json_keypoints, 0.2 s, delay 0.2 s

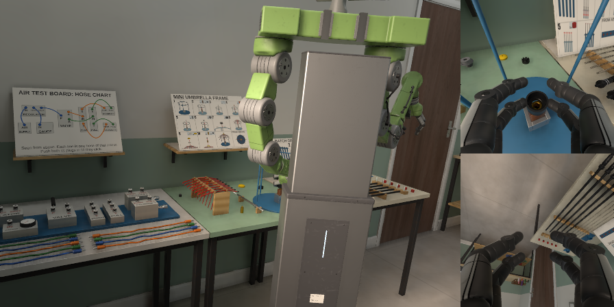R 428 -519 439, 35 -31 -88, 53 84 -9, 39, tips 18 -28 147, 18 27 146, -18 27 146, -18 -27 146. L 517 41 116, 87 12 -47, 14 -99 0, 27, tips 18 21 147, 18 -22 147, -18 -23 147, -18 23 147. Base. Camera -1236 337 639, 98 -1 -22, 0 -100 7
{"right": {"points": [386.4, -481.4, 544.9, 412.4, -543.7, 441.4, 443.9, -493.6, 436.2], "thumb": [18.4, -28.0, 146.6], "index": [18.4, 27.5, 146.4], "middle": [-18.4, 27.5, 146.4], "ring": [-18.4, -27.5, 146.4]}, "left": {"points": [411.9, 26.6, 172.6, 520.2, 17.9, 116.3, 513.6, 64.8, 116.5], "thumb": [18.4, 21.4, 146.8], "index": [18.4, -21.9, 146.8], "middle": [-18.4, -23.0, 147.1], "ring": [-18.4, 22.9, 146.8]}, "base": [0.0, 0.0, 0.000]}

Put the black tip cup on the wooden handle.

{"right": {"points": [387.0, -481.7, 544.6, 413.0, -544.0, 441.1, 444.5, -493.9, 435.9], "thumb": [18.4, -28.1, 146.7], "index": [18.4, 28.2, 147.0], "middle": [-18.4, 28.2, 147.0], "ring": [-18.4, -28.2, 147.0]}, "left": {"points": [412.1, 27.2, 164.5, 520.4, 18.6, 108.2, 513.8, 65.5, 108.4], "thumb": [18.4, 21.5, 146.9], "index": [18.4, -21.8, 147.2], "middle": [-18.4, -7.0, 142.1], "ring": [-18.4, 7.9, 141.8]}, "base": [0.1, 0.1, 0.000]}
